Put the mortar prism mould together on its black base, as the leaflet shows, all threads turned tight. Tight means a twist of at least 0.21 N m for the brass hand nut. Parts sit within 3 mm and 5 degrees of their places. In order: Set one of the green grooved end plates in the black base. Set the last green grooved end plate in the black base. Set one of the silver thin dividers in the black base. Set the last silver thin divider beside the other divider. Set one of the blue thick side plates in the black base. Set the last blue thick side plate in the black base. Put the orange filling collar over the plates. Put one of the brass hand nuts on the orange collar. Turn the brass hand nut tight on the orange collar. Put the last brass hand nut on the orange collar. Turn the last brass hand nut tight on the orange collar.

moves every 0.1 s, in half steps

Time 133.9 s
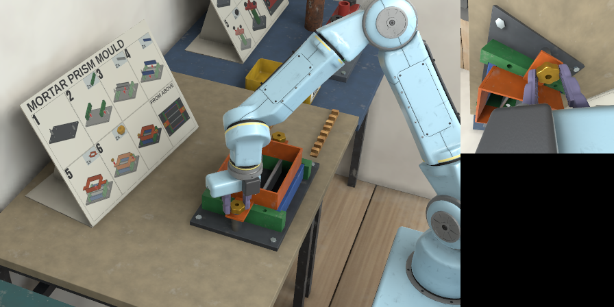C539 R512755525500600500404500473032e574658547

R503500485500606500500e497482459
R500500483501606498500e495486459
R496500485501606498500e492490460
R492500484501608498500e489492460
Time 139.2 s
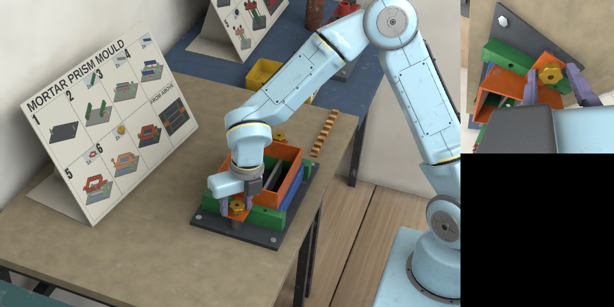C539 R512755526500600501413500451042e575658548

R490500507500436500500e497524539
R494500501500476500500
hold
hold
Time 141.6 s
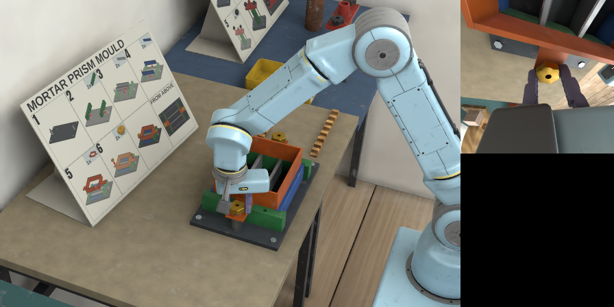C539 R504755522500600499600500499031e567653520

R506502516501606498500
R510500514501606498500
R511500513501594498500
R511500508501578498500
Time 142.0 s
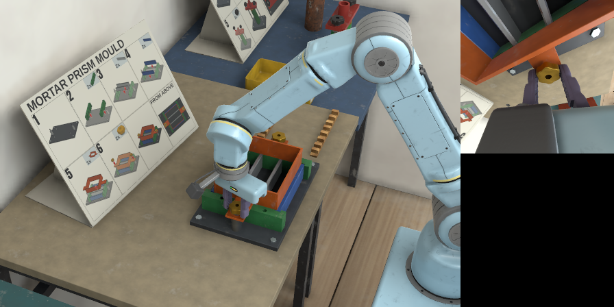C539 R505756525499600499574500433032e567653515

R511500505500560500500
R507500500500542500500
R506500499500522500500
hold
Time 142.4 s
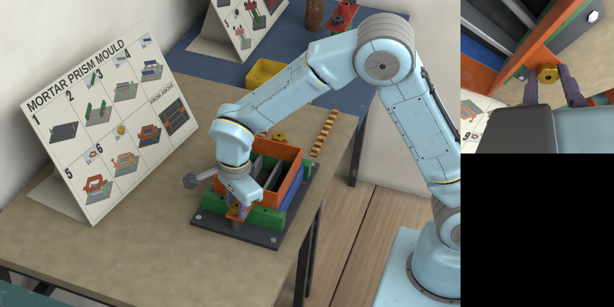C539 R506756526499600499556500417031e567653513

hold
R499500502500502500513
R495502507497500500500
R494502508
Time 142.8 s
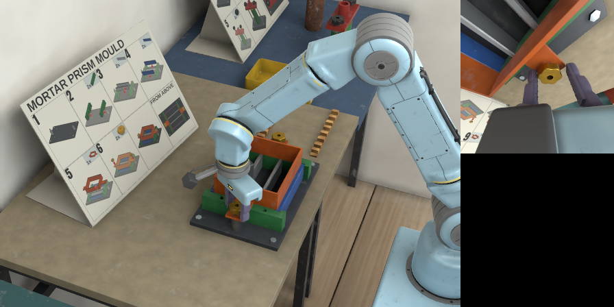C539 R505756527499600498556499417044e567653513

R497500505500500500500
hold
hold
hold
hold
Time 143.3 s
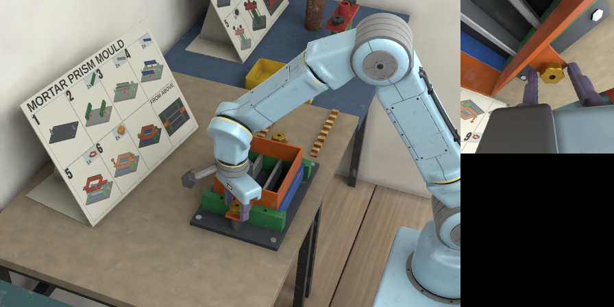C539 R505756527499600499556499417044e566653514

R500476500
R500450503500496503500e531482505
R509422501507478510500
R516404499513458519500
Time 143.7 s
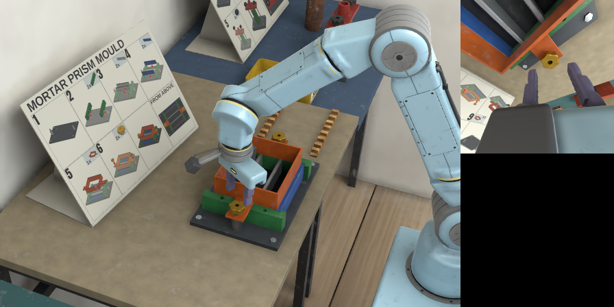C539 R506743527493600502565506424044e574649514

R523394492515444528500
R523398495512442531516
R518414496508456523500
R510436497505476513500
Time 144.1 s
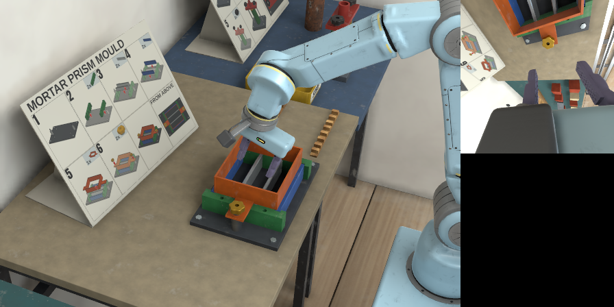C539 R511722526473596504585526454060e596641511

R501462498501490506500
R500478500499496502500
hold
R500498500
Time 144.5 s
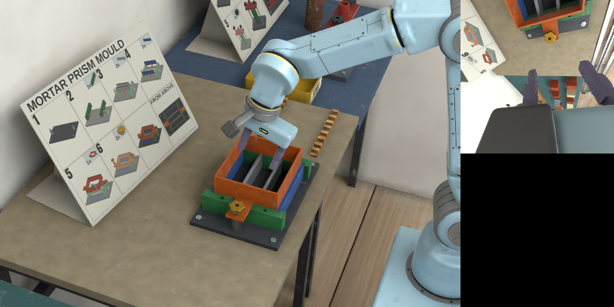C539 R511718526471596503586527456060e600640511

hold
hold
hold
hold
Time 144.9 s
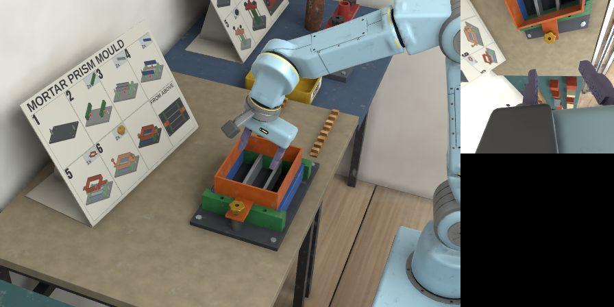C539 R511718526471596503586527456060e600640511

hold
hold
